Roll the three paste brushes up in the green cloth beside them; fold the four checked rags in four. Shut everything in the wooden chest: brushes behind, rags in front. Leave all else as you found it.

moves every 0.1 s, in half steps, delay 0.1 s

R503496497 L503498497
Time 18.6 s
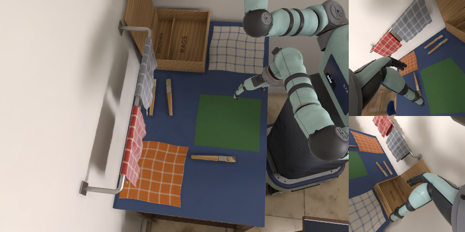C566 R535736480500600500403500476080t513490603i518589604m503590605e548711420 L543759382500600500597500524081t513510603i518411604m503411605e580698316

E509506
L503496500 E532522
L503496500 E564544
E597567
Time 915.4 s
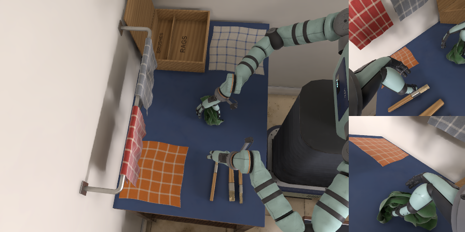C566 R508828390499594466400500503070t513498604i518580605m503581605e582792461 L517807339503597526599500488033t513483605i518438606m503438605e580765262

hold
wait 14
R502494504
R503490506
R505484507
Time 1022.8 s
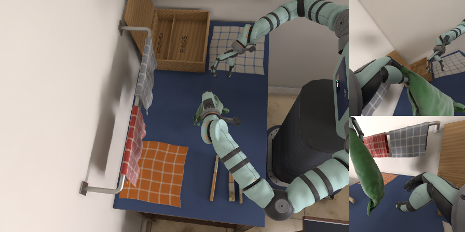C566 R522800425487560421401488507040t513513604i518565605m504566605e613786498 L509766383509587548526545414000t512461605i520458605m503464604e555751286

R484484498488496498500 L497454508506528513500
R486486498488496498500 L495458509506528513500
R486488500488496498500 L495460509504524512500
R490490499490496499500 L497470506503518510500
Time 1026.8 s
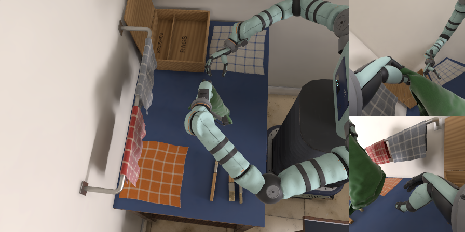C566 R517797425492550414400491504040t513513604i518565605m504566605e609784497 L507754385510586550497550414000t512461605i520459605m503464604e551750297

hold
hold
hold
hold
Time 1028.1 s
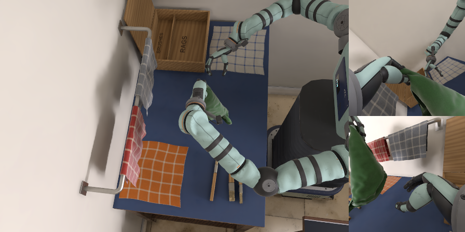C566 R518797426492556418400491503040t513513604i518565605m504566605e608781499 L500758388511586550497550414000t512461605i520459605m503464604e548753307

R502494504514502498500 L468526518498498502500e493506553
R502494504510500501500 L477530513499498506500
R504496501506500501500 L489532505499496508500
R504496498 L498536500499494508500
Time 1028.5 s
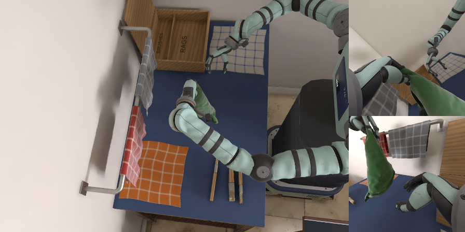C566 R518797427492564423400491503040t513513604i518565605m504566605e607779500 L493765392509586549497550413000t512461605i520459605m503464604e547755314

L502540498497494508500
L504542498497496510500
L506540497499496510500
L506540497499494508500
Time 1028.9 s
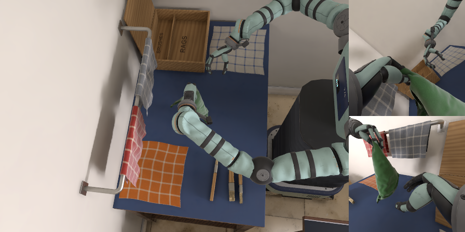C566 R518797427492564424400491504040t513513604i518565605m504566605e607779500 L493774392501588548497548412000t512461605i520458605m503464604e549762311

L506540499499494508500
R502496498502500500500 L508540499499496510500
R502498498506500499500 L516538496499496510500
R502498498508500499500 L522536495499496508500
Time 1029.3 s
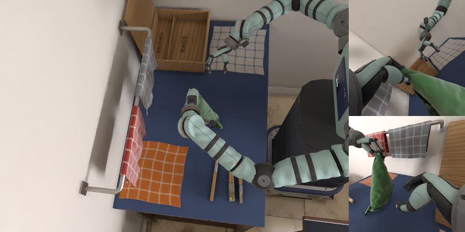C566 R518797427492565424400491504040t513513604i518565605m504566605e607778500 L494784392493588547497547412000t512461605i520458605m503464604e552769308

R502498498508502499500 L526534497499496508500e515522476
R502500498510502499500 L528532496497496510500e515522474
R504500498512500498500 L530532496497496510500e517526476
R502500498512500498500 L528534494499496510500
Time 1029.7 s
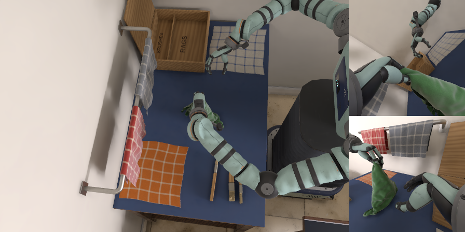C566 R518798427492570429400492504040t513513604i518565605m504566605e605777500 L499792392485588545497545411000t512460605i520458605m503464604e556775301

R502498498512500496500 L528534494499496510500
R502500498512502496500 L530534496499494508500
R502498498512502498500 L530534496499494508500
R504498498510500499500 L530534496497496510500
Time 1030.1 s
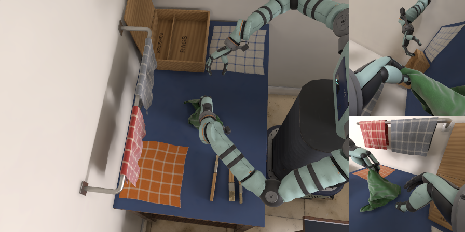C566 R518798427493577437400494504040t513513604i518565605m504566605e603776499 L505802391475587543497544410000t512460605i520458605m503464604e560781296

R502500498510500499500 L530532496497496510500
R502500498512500498500 L530532496499496510500
R501500496510500499500 L532530496499496508500
R501500496510500497500 L536528495497496508500
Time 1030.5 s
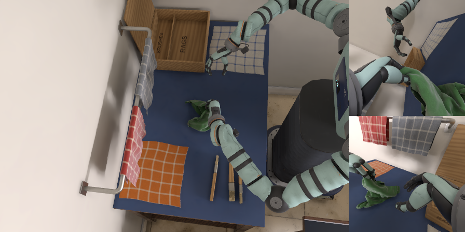C566 R518799427493581442400495504040t513513604i518565605m504566605e601774499 L510808390468585541497543410000t512460605i520458605m503464604e565786292

R501500496510500497500 L538526495497498508500
R501500494508500497500 L538526495499498506500
R501500494508500497500 L538526495499496506500
R501500494508500499500 L538524495497496508500
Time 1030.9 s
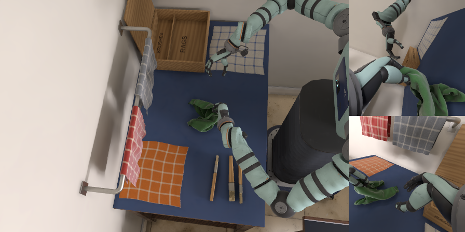C566 R518800426496585447400497503040t513513604i518565605m504566605e598773498 L518815389462584539497541409000t512460605i520458605m503464604e571791289

R501500494508500499500 L538524495497498508500
R501500494508500497500 L538524495499498506500
R501500494508502497500 L538524495499496506500
R501500496508502497500 L538524495497496508500
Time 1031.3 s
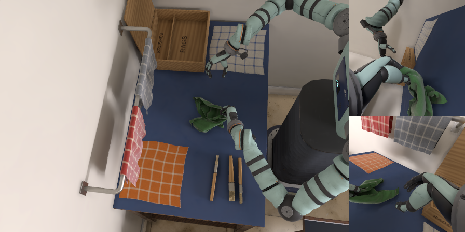C566 R517801425497588453400498503040t513513604i518565605m504566605e596773496 L526821388456582537497539408000t512460605i520458605m503464604e579798287

R501500496508500497500 L538524495497498506500
R501502496508500499500 L536522495499498506500
R501504496508500499500 L534518496501498506500
R501504496506500499500 L534516496501498504500
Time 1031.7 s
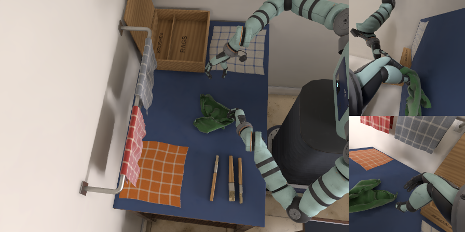C566 R517802425498591458400500504040t513513604i518565605m504566605e594772495 L533827387451580534497538407000t512460605i520458605m503464604e588804286

R502504498506500499500 L532514496499498504500
R502504500506500499500 L528510496
R502504500 L520506497500500502500
R502502498502500502500 L514504498
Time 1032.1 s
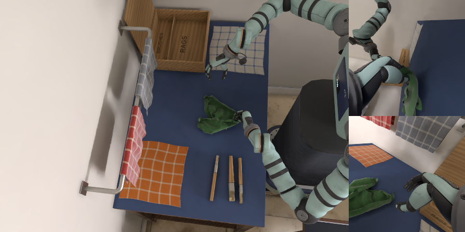C566 R517804424499592462400500504040t513513604i518565605m504566605e593772494 L539830386449579534497537407000t512460605i520458605m503464604e594807286

hold
hold
hold
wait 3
L502498500500498502500t503484493i496512494m501502498
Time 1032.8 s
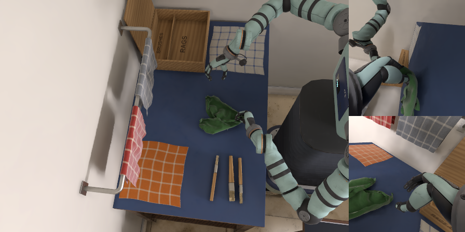C566 R517804424498593462400500504040t513513604i518565605m504566605e593772494 L540830386449579534496537407000t512460605i520458605m503464604e595807286

Lt502500499i498500499m500491501
L502496500500500500500t501515501i498485501m500478502
Lt501525500i499479500m500476501
Lt500526501i499481500m500484501
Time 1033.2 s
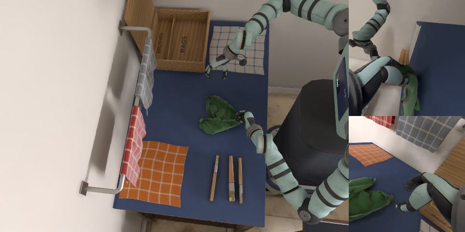C566 R517804424498593462400500504040t513513604i518565605m504566605e593772494 L541830386448579534497537407001t513465604i519451606m503451606e595808286

Lt500515499m501490499
Lt500506500i499496500
hold
Lm500499500
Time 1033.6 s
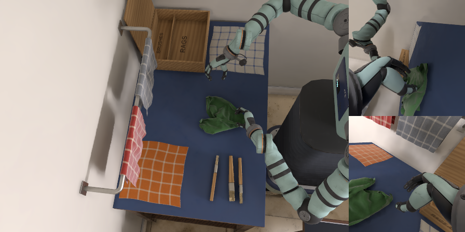C566 R517804424498593462400500504040t513513604i518565605m504566605e593772494 L541830386448579534497537407035t513485604i518437605m504437605e595808286

hold
hold
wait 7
L502494498
L503488496500498498500
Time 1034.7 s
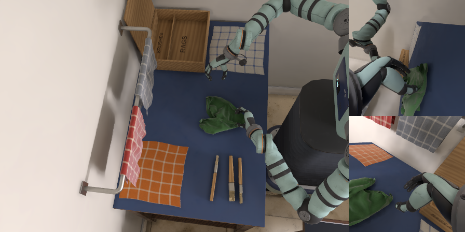C566 R517804424498593462400500504040t513513604i518565605m504566605e593772494 L541830386448579534497537407036t513485605i518437605m503437605e595808286

L505478495498496496500
L507472495498496496500
L507468493498496496500
L507466491498496496500
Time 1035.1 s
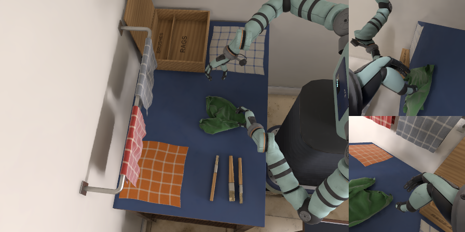C566 R517804424498593462400500504040t513513604i518565605m504566605e593772494 L541826385450581531500536407036t513485605i518437605m503437605e596808286

L503468492497492494500
L499468490497490490500
L494470487498484488500
L486474482500478486500
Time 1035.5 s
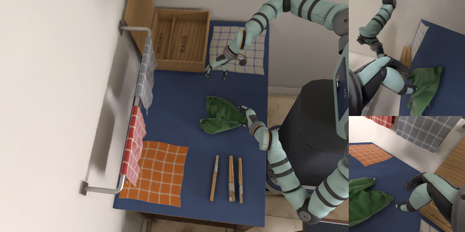C566 R517804424498593462400500504040t513513604i518565605m504566605e593772494 L541819383453584526509534406036t513485605i518437605m503437605e595808287

L479476480500474482500e497508521
L475476479498472482500
L475478479498470482500
L475478479499470480500
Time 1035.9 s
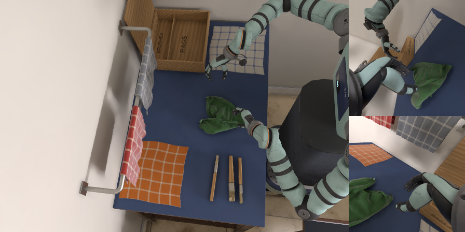C566 R517804424498593462400500504040t513513604i518565605m504566605e593772494 L537815378460590517532531410036t513485605i518437605m503437605e593809291

L473476479499470480500
R502496500 L473476477498470482500
L475478477498472482500
L475478479498472482500
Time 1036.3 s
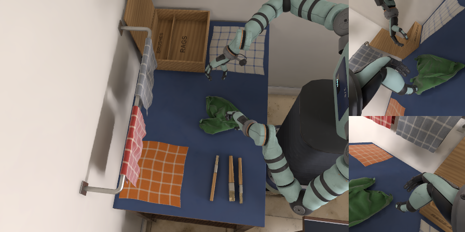C566 R517804424498593462400500504040t513513604i518565605m504566605e593772494 L531811373472595508555524420036t513485605i518437605m503437605e587808295

L473480479500470482500
L473482479502470482500
L474488483506472483500
L474494485510472485500
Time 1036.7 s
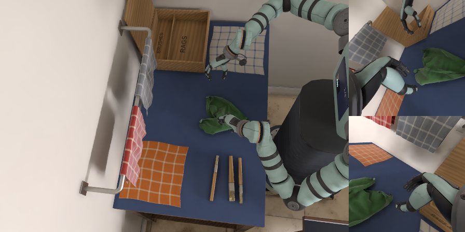C566 R517804424498593462400500504040t513513604i518565605m504566605e593772494 L524807368486599505576514437036t513485605i518437605m503437605e582806299

L474500485512472484500
L474500487514472486500
L472500489515472488500
L474502489514472486500
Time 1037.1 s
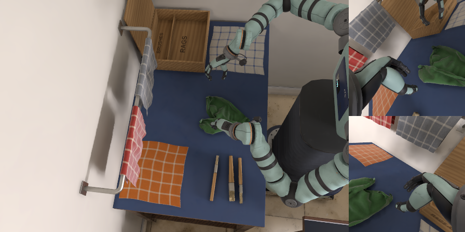C566 R517804424498593462400500504040t513513604i518565605m504566605e593772494 L519808366495599513588511454036t513485605i518437605m503437605e581806301

L474502487516472486500e499506520
L474502489515472488500
L476502489513472488500
L478500489513476488500
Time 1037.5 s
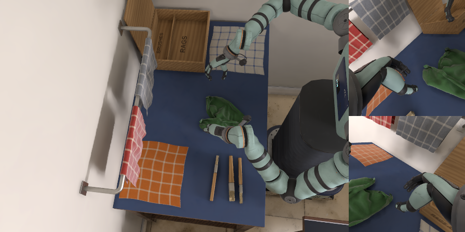C566 R517804424498593462400500504040t513513604i518565605m504566605e593772494 L513809364501597524597505475036t513485605i518437605m503437605e581807305

L485500492509482491500
L491498495505488495500
L498498496504494498500
hold
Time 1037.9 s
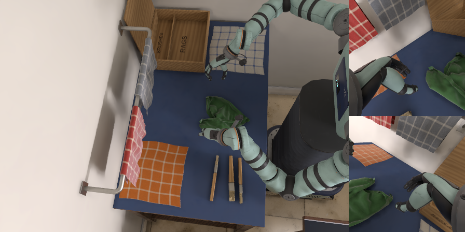C566 R517804424498593462400500504040t513513604i518565605m504566605e593772494 L510809362504595530599500487036t513485605i518437605m503437605e580807307

hold
L502496500
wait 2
R502498498502496500500 L500498502500504502500t500499500m500501500
R499500496502494502500 L499500506499510504500
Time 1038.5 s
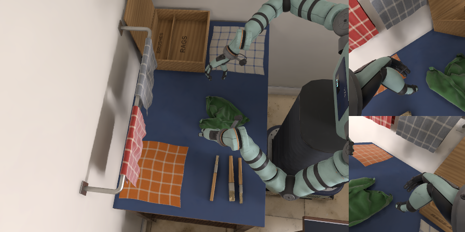C566 R517804424499593463400500503040t513513604i518565605m504566605e593772494 L509809363504595531599500486035t513485605i518437605m503437605e580807307

R497504494501490504500 L496502513499518506500
R495506495501486504500 L494504519499526508500
R493508495501482504500 L495506521499530508500
R493508493501480506500 L493506521499532508500
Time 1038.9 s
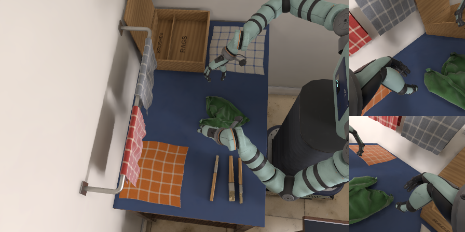C566 R516806423500593463400497492040t513513604i518565605m504566605e592773493 L508811367505596529595505469034t513484605i518437605m503438605e579805306

R493508493501482506500 L493508521499532508500
R493508493501482506500 L493508523499534510500
R493508493501482506500 L493506523499534510500
R495508491501482506500 L493506523499532508500
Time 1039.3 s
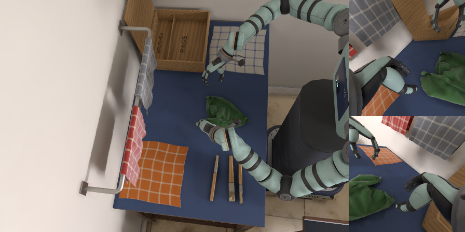C566 R514809422501593464403493478040t513513604i518565605m504566605e592774492 L506813372505596526583510445034t513484605i518437605m503438605e576803306

R495508491501482506500 L493506523499532508500
R493508493501482506500 L495508523499532508500
R493508493503480506500 L493506523499532508500
R493508493503480506500 L493506523499534510500
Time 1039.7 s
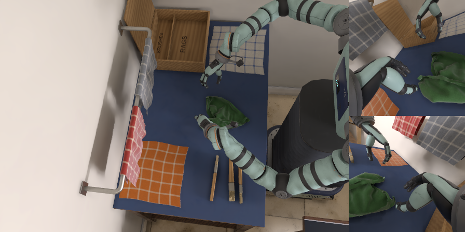C566 R512811420502594466407489464040t513513604i518565605m504566605e590775490 L504816377505597523566514426034t513484605i518437605m503438605e572800309

R495510493501482506500 L495508523501534510500
R495512491499482506500 L497512521501532510500
R496518488499482506500 L499518520502530512500
R498524484497482506500 L501522520504530512500
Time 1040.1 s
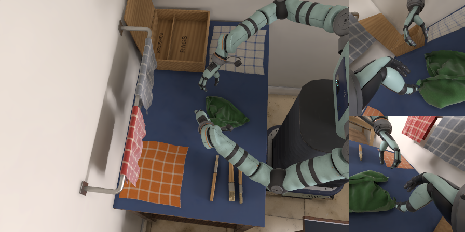C566 R510815418503594466414485451040t513513604i518565605m504566605e589778488 L502819382503597523544519412034t513484605i518437605m503438605e569798313

R498528484497482506500 L502528518505530511500
R500530484497484506500 L504530514506526513500
R502530488497488504500 L505528509503518510500
R503528492499492504500 L505524505503512506500
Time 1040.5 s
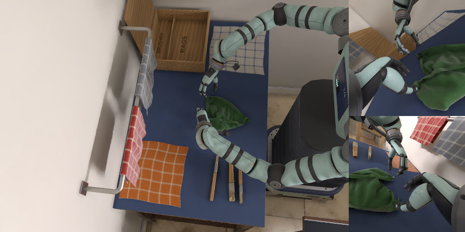C566 R510822415504593464421480441040t513513604i518565605m504566605e589783483 L502826386500597526525525406034t513484605i518437605m503438605e569798317

R501524494 L504520503
R501522496 L502516502500502502500
R501522496500500500500 L502516500
R502522498 L502516500
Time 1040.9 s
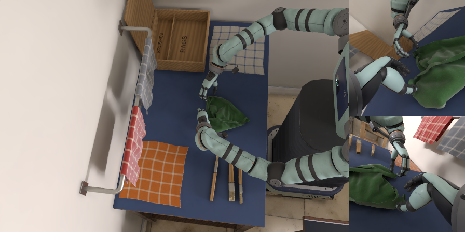C566 R510829414503593463423479440040t513513604i518565605m504566605e589786481 L502832386499596526521526406034t513484605i518437605m503438605e569799318

R502520498 L502516502
R502518498 L502514502
R502512498 L502508500
R502506500 L502504500
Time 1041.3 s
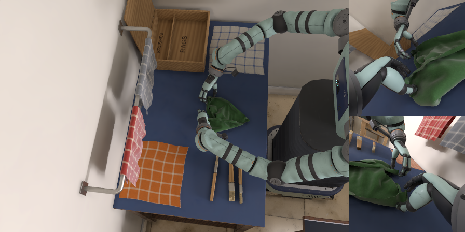C566 R510833414503593464423479440040t513513604i518565605m504566605e589789479 L502835387499596526522526406034t513484605i518437605m503438605e570800319

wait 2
R502498498
hold
Rt500502500i500499500m500499500 Lt500498500i500502500m500501501
Rt500505500i500495500m500495500 Lt500495500i500505500m500504500
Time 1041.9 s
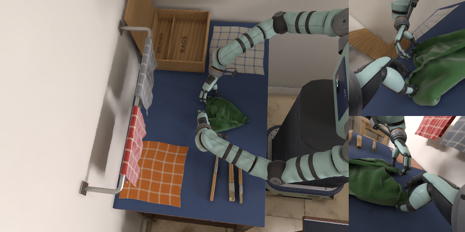C566 R510834414503593464423479440039t513513604i518565605m504566605e589789479 L502835387499596526522526406033t513483605i518437605m503438605e570800319

Lt500495500i500505500m500505500
Rt500505500i500495500m500495500 Lt500495500i500506500m500506500
Rt500504500i500496500m500495500 Lt500495500i500506500m500505500
Rt500504500i500496500m500496500 Lt500495500i500506500m500505500
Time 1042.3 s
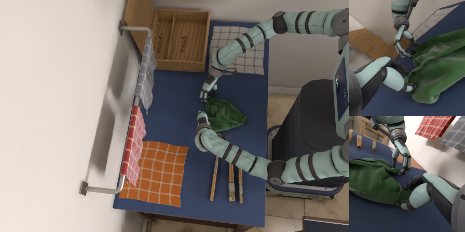C566 R510834414503593464423479440028t513519604i518559605m504559605e589789479 L502835387499596526522526406021t513477605i518444606m504444605e570800319

Rt500504500i500496500m500495500 Lt500496500i500506500m500505500
Rt500504500i500496500m500495500 Lt500495500i500506500m500505500
Rt500504500i500496500m500495500 Lt500495500i500506500m500505500
Rt500504500i500496500m500495500 Lt500495500i500506500m500505500
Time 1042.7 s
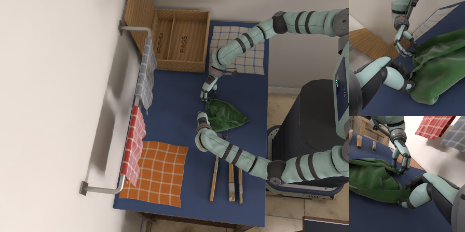C566 R510834414503593464423479440018t513523605i518554605m504553605e589789479 L502835387499596526522526406009t513472605i518451606m504450605e570800319

Rt500504500i500496500m500495500 Lt500495500i500506500m500505500
Rt500505500i500495500m500495500 Lt499495500i500507499m500506500
Rt500505500i500495500m500495500 Lt499494500i500507498m500506500
Rt500505500i500495500m500495500 Lt500494500i500506498m500506500
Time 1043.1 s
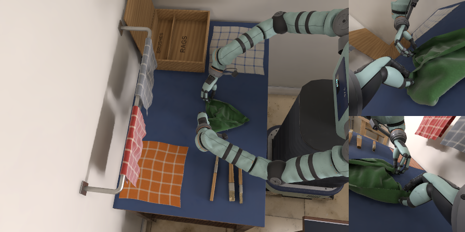C566 R510834414503593464423479440006t513529605i518548605m504547605e589789479 L502835387499596526522526406000t512467606i518458606m503457606e570800319

Rt500505500i500495500m500495500 Lt500492499m500506499
Rt500505500i500495500m500495500 Lt501493498i499503499m500502499
Rt500505500i500495500m500495500 Lt501489497i499507498m500503498
Rt500505500i500494499m500495500 Lt501483495i499511496m501506497
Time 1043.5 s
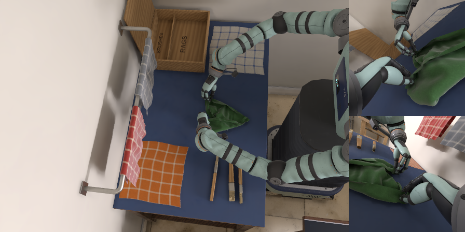C566 R510834414503593464423479440000t513533605i518544606m504542606e589789479 L502835387499596526522526406000t512466606i518457606m503459606e570800319

Rt500506499i500494498 Lt502483494
Rt500508499
Rt500507498 Lt501483494i496511495m500507497
Rt501511496i498494497m500496497
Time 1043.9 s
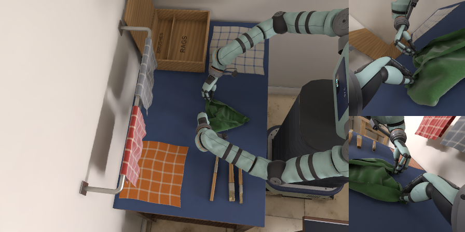C566 R510834414503593464423479440000t513534606i519543606m504541607e589789479 L502835387499596526522526406000t513465606i520458605m504460606e570800319

Rt501514494i498490496m500494496
Rt501515495
hold
hold
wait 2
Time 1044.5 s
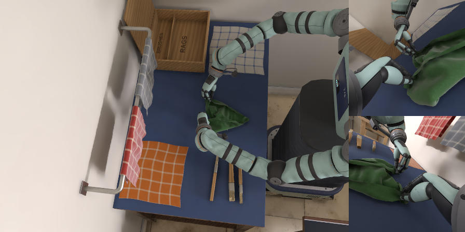C566 R510834414503593464423479440000t513534606i519542606m503540606e589789479 L502835387499596526522526406000t511465605i516458605m503459607e570800319

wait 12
R502494500t501516493i497489495 L503494496t503482494i500513495
R502490502t502519492i497488495m501494497 L503490494t504479492i500515493m501508495
R502486504i498487495 L501484492t503478492
R503482506 L501478490
R501478506m501494497 L500474488
